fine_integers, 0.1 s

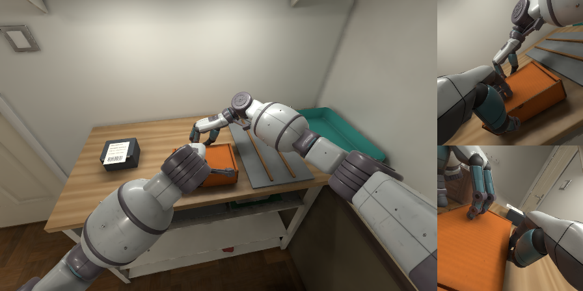R 826 -52 45, -6 35 -93, 7 94 34, 0, tips 21 50 152, 30 64 154, 6 63 154. L 665 -32 83, 19 -1 -98, -98 7 -19, 55, tips 21 -20 153, 30 -96 155, 6 -95 154. Base. Head -11 42. Camera 225 -16 596, 73 -14 -67, -19 -98 0
82628,-5210,4537,-918,-30189,-5421,0,2090,4956,15241,3019,6434,15423,553,6331,15392,66486,-3236,8344,-20510,21942,-2140,5502,2107,-2001,15320,2986,-9628,15458,625,-9458,15403,0,0,0,-1916,7328

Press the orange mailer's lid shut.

82661,-5272,4593,-916,-30192,-5422,0,2163,5171,15239,2972,6276,15353,554,6338,15397,66475,-3247,8281,-20536,21961,-2146,5569,2134,-2065,15346,2987,-9605,15457,615,-9617,15464,1,1,-3,-1943,7333
